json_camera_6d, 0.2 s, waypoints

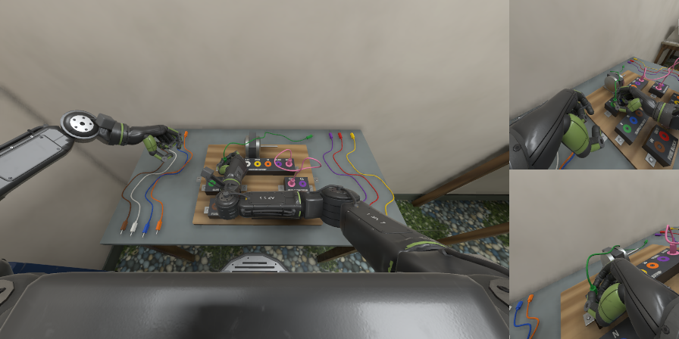R -112 -38 650, -53 -28 80, 70 -68 22, 0, tips 21 34 107, 19 56 107, 7 34 97, -10 43 56, -22 42 51. L -247 -50 551, 53 66 53, -42 75 -50, 12, tips 17 -28 106, 18 -66 108, 6 -44 74, -10 -40 66, -21 -39 59. Base. Head 0 56. Camera 582, 0 -56 -83
{"right": {"position": [-0.112, -0.038, 0.650], "rotation": [-0.485, -0.676, -0.555, 0.695, -0.683, 0.224], "gripper": 0.000, "thumb": [0.021, 0.034, 0.107], "index": [0.019, 0.056, 0.107], "middle": [0.007, 0.034, 0.097], "ring": [-0.010, 0.043, 0.056], "little": [-0.022, 0.042, 0.051]}, "left": {"position": [-0.247, -0.050, 0.551], "rotation": [0.730, -0.044, -0.682, -0.425, 0.752, -0.503], "gripper": 0.012, "thumb": [0.017, -0.028, 0.106], "index": [0.018, -0.066, 0.108], "middle": [0.006, -0.044, 0.074], "ring": [-0.010, -0.040, 0.066], "little": [-0.021, -0.039, 0.059]}, "base": [0.000, 0.000, 0.000], "head": [0.002, 0.979]}

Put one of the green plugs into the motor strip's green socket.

{"right": {"position": [-0.112, -0.037, 0.652], "rotation": [-0.484, -0.677, -0.554, 0.696, -0.682, 0.226], "gripper": 0.003, "thumb": [0.020, 0.028, 0.107], "index": [0.018, 0.061, 0.107], "middle": [0.006, 0.034, 0.096], "ring": [-0.010, 0.044, 0.056], "little": [-0.022, 0.042, 0.051]}, "left": {"position": [-0.247, -0.051, 0.552], "rotation": [0.730, -0.044, -0.682, -0.425, 0.752, -0.504], "gripper": 0.013, "thumb": [0.017, -0.028, 0.107], "index": [0.018, -0.066, 0.108], "middle": [0.006, -0.044, 0.074], "ring": [-0.010, -0.040, 0.066], "little": [-0.021, -0.040, 0.059]}, "base": [0.000, 0.000, 0.000], "head": [0.002, 0.976]}
